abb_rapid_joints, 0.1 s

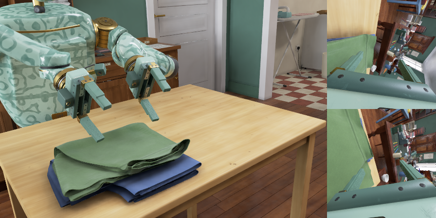R joints 131 11 -131 89 -150 47 6, 727 -32 157, 84 19 -51, 51 4 86, 100. L joints 76 29 -56 104 48 -95 -4, 696 138 155, 85 -4 -52, 52 3 85, 100. Torso joints 190. Base. Camera 1344 -248 406, -80 49 -34, 54 84 -5
T_ROB_R: MoveAbsJ [131.1,10.8,-131.2,89.3,-150.4,46.8,6.3], vmax, fine, tool0;
T_ROB_R: g_MoveTo 99.6;
T_ROB_L: MoveAbsJ [76.1,29.3,-55.7,104.5,47.6,-95.0,-3.5], vmax, fine, tool0;
T_ROB_L: g_MoveTo 100.4;
Set_torso [190.3];
Set_base [0.0,0.0,0.0];

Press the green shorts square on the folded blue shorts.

T_ROB_R: MoveAbsJ [126.4,8.0,-129.9,79.5,-150.2,42.7,5.0], vmax, fine, tool0;
T_ROB_L: MoveAbsJ [77.0,28.6,-56.5,97.5,43.7,-86.1,-8.8], vmax, fine, tool0;
Set_base [0.0,0.1,0.0];
